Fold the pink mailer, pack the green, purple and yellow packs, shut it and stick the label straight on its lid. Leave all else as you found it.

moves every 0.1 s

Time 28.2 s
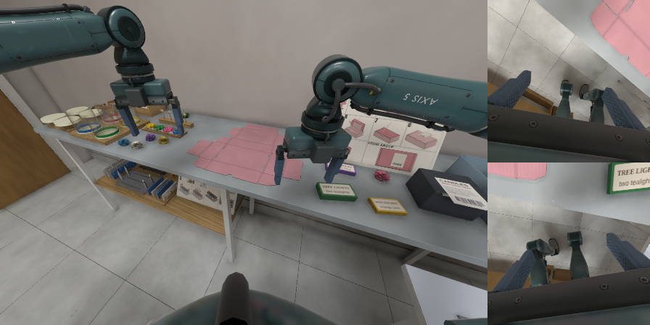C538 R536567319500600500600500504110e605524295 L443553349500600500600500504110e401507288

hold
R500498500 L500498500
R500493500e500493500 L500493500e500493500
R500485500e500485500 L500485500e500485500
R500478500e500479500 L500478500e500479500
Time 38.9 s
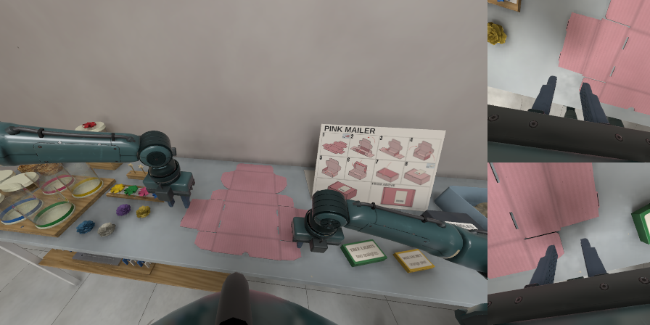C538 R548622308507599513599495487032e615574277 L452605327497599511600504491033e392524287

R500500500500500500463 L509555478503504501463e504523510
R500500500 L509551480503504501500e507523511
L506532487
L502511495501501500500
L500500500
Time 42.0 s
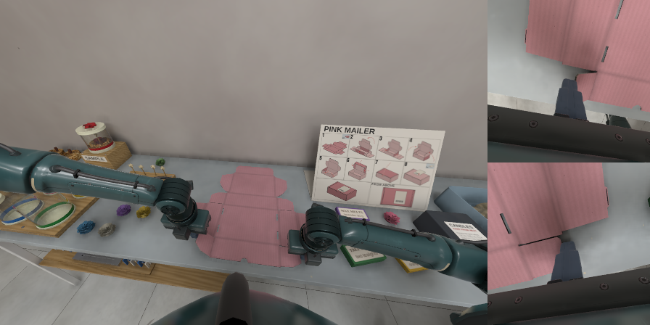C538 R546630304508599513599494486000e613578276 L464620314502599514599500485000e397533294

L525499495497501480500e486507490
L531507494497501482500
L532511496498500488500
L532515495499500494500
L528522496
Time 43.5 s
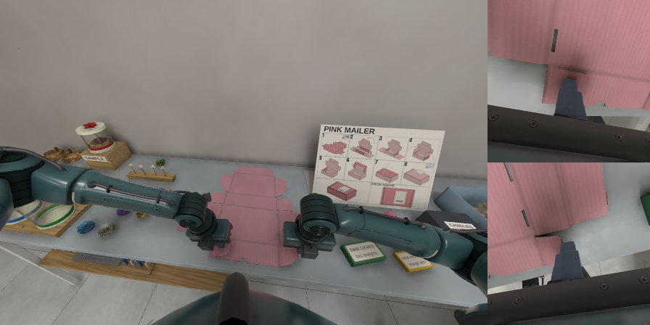C538 R541620305508599513599494486000e608578281 L484629311523597511597479485000e403544298

R478491503502500517500e510495494
R475500503502500520500e512498488
R473505504502500518500e505505489
R469509504502500513500
R468515505
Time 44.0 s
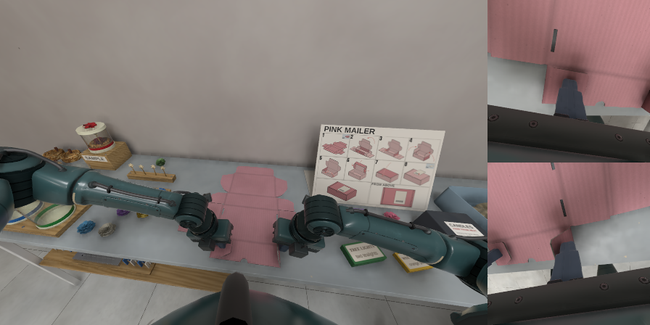C538 R527621306481597517597522486000e610580278 L484629311524597511596478485000e404544298

R471522504501500502500
R477525503
R487518502
R497505501 L499501500
R506489500499500496500 L492489501500500504500
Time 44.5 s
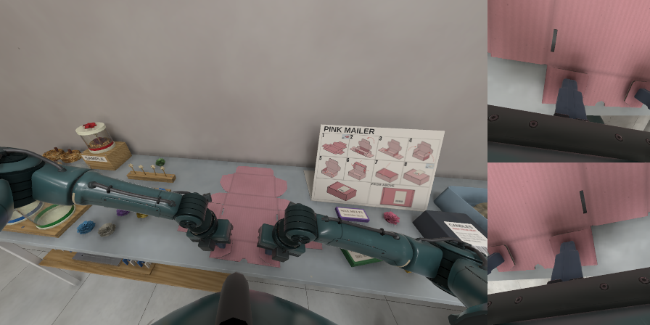C538 R520628307481597517597522486000e602586281 L484629311523597510596478485000e403544298

R515474499498500491500e498496507 L484475502501500509500e499475500
R525464497498500487500e500481517 L475464504502500513500e497466496
R531465499499499487500e508469520 L470465508503500513500e494468494
R535477518502500490500e518464512 L472477526504500509500e491479492
R535490537504500494500e521472499 L478490546505500504500e494491495
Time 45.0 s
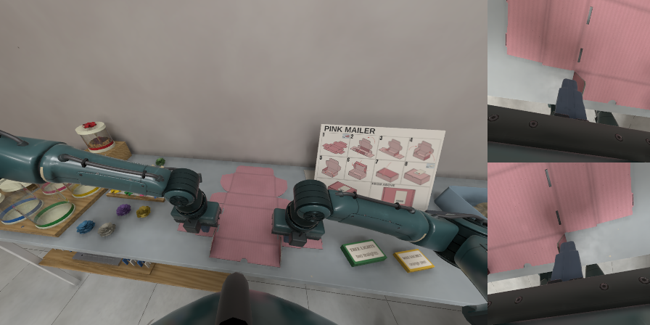C538 R534613311499599517599503486000e605575287 L471614319506599516599497484000e401531296

R530500552506500496500e514482497 L487499558506499502500e502500502
R522504557506500497500 L496503561507500501500e512504508
R518505559506500497500 L501505562508500501500e517506511
R517505559507500497500 L501505562508500501500e519510512
R517505560507500497500 L501505562508500500500e522511513
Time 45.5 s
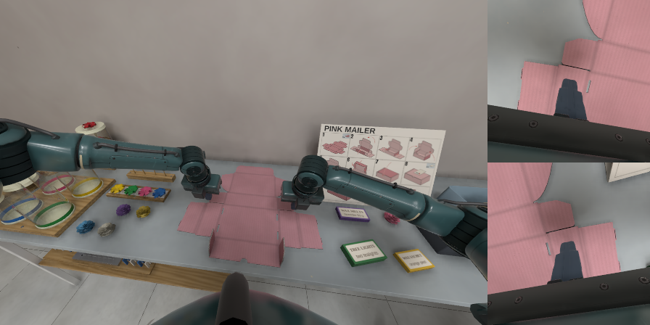C538 R545615341504596528599499486000e607570288 L469616350503596528599501485000e407533300

R516506559507500497500e489502509 L502505562508500500500e524511513
R516506560507500497500 L502506562508500501500e528513513
R516509559507500497500 L503508562508501501500e531519513
R513515557508500497500e491500507 L505515559508501500500e535524512
R509522550507499497500e479506512 L506522552507500500500
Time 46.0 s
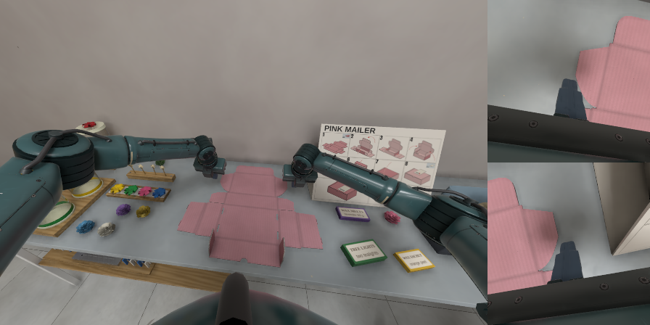C538 R553620371509592539599496486000e600569294 L470621381502592539599504484000e421541306

R505516532 L505516532505500500500
R501507512502500499500 L503506512
hold
hold
L500501500
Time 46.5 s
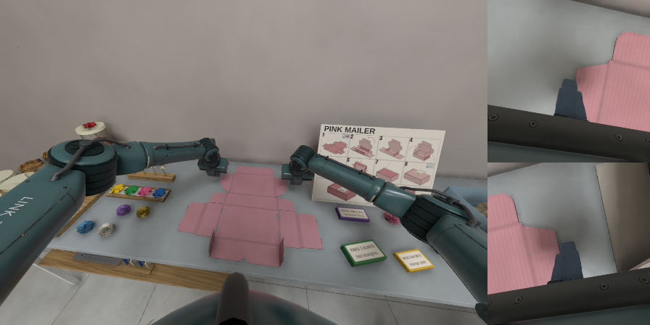C538 R554624376511591541599495486000e596571296 L471625387502591542599505485000e428546307

hold
R499504501 L498505499500499500500
R500513503500499500500 L496513499500498500500
R499517503 L496517499
R497513502 L501514499500499500500
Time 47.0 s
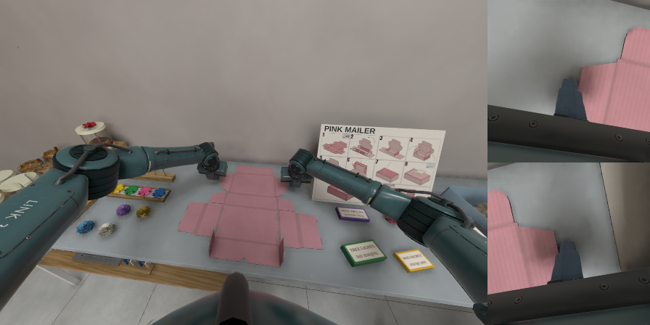C538 R554629377511591541599495487000e594573296 L470630386501591542599505486000e429549307

R494507501 L506507499
R494503501 L510503499
R493503501 L510499499
L505496500
L504491500
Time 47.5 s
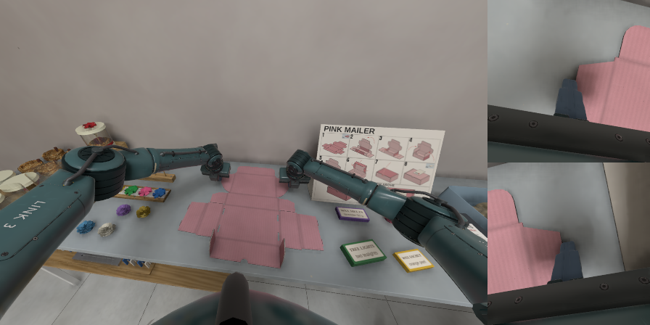C538 R553629378512590541599494486000e593573297 L473630386501591542599506487000e431550308

L505485500
L509482499
L512481498
L516484498499501495500
L519489497498501487500
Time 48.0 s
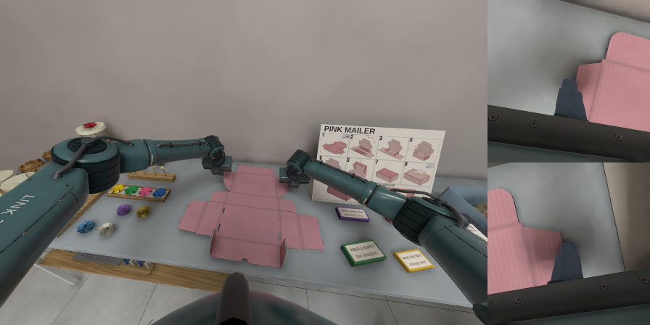C538 R553629378512590541599493486000e593573297 L477621386504591542599502487000e430545308

L520495498498501482500
L522501497498501481500
L529508496498501485500e502510499
L535516495498500491500
L533519497499500496500
